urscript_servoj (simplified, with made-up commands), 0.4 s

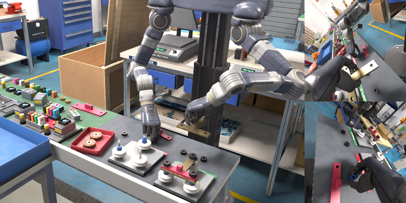R joints 57 21 -94 99 26 -61 -9, 410 -22 17, 0 -1 -100, 66 75 0, 14, tips 14 29 125, 24 60 126, 6 56 126, -10 40 67, -22 39 60. L joints 62 62 -83 95 95 -80 -61, 423 179 151, 0 0 -100, 0 100 0, 22, tips 15 -28 124, 24 -65 125, 6 -65 125, -10 -43 56, -22 -42 51. Torso joints 648. Base. Camera 1419 593 746, -77 -48 -43, -54 84 3
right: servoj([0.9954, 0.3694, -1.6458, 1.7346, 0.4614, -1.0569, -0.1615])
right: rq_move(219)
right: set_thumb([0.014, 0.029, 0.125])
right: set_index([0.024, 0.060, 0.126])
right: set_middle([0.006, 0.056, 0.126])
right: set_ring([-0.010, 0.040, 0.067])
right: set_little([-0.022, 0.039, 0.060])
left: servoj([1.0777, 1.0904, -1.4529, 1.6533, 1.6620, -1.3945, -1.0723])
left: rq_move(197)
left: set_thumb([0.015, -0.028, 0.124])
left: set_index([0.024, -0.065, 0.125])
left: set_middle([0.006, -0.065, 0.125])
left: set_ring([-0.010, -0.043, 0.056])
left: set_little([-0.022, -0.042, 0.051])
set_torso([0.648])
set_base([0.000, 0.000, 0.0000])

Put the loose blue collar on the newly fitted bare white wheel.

right: servoj([0.9960, 0.3704, -1.6453, 1.7357, 0.4627, -1.0582, -0.1620])
right: rq_move(255)
right: set_thumb([0.016, 0.040, 0.123])
right: set_index([0.023, 0.053, 0.125])
right: set_middle([0.006, 0.054, 0.124])
right: set_ring([-0.010, 0.040, 0.063])
right: set_little([-0.021, 0.039, 0.057])
left: rq_move(236)
left: set_thumb([0.017, -0.051, 0.116])
left: set_index([0.023, -0.054, 0.122])
left: set_middle([0.005, -0.054, 0.120])
left: set_ring([-0.011, -0.042, 0.056])
